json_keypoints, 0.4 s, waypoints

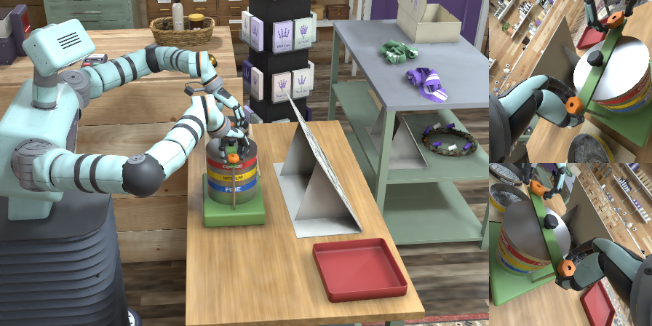R 555 -69 1004, -1 0 -100, 84 55 -1, 33, tips 14 17 104, 18 62 105, 4 63 105. L 554 129 1005, 0 1 -100, -90 43 1, 34, tips 11 -17 105, 19 -63 105, 3 -63 105. Base. Camera 487 -1530 1847, 6 86 -51, 100 -7 -1
{"right": {"points": [555.9, -68.3, 1123.6, 532.6, -83.2, 1003.9, 577.3, -54.1, 1003.4], "thumb": [13.8, 16.8, 104.2], "index": [18.5, 62.5, 105.3], "middle": [3.8, 62.8, 104.8]}, "left": {"points": [554.9, 127.9, 1124.8, 530.1, 140.8, 1005.0, 578.8, 117.8, 1004.5], "thumb": [10.9, -16.6, 104.6], "index": [18.7, -63.4, 105.2], "middle": [3.1, -62.8, 105.2]}, "base": [0.0, 0.0, 0.000]}

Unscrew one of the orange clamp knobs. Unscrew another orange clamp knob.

{"right": {"points": [556.4, -68.5, 1124.2, 534.1, -61.5, 1004.3, 577.8, -74.8, 1004.1], "thumb": [12.7, 19.5, 104.2], "index": [17.4, 58.8, 105.3], "middle": [3.7, 58.9, 104.9]}, "left": {"points": [556.5, 128.2, 1122.8, 551.0, 150.5, 1002.9, 561.8, 107.8, 1002.6], "thumb": [12.8, -21.1, 104.6], "index": [17.7, -58.4, 105.2], "middle": [3.1, -57.8, 105.2]}, "base": [-0.6, -1.0, -0.001]}
